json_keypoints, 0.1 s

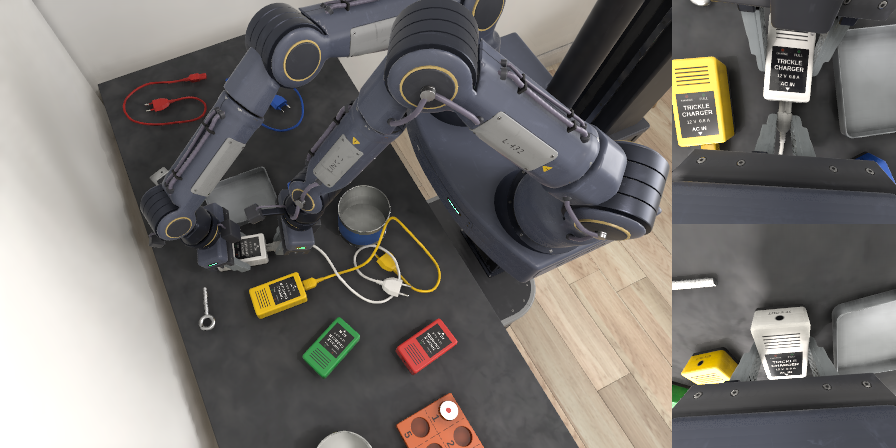R 567 -63 22, -33 8 -94, -23 -97 0, 55. L 489 -44 28, 35 -9 -93, -23 -97 1, 18. Base. Camera 536 335 912, -17 -38 -91, -91 41 0
{"right": {"points": [606.7, -72.0, 134.5, 575.2, -26.3, 21.8, 557.9, -98.9, 21.9]}, "left": {"points": [447.2, -33.4, 139.9, 484.4, -62.5, 28.0, 493.1, -25.7, 27.7]}, "base": [0.0, 0.0, 0.000]}

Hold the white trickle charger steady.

{"right": {"points": [606.2, -71.8, 134.2, 573.7, -31.1, 21.4, 558.8, -94.0, 21.5]}, "left": {"points": [451.8, -34.3, 140.1, 491.4, -55.0, 28.2, 496.0, -35.4, 28.0]}}
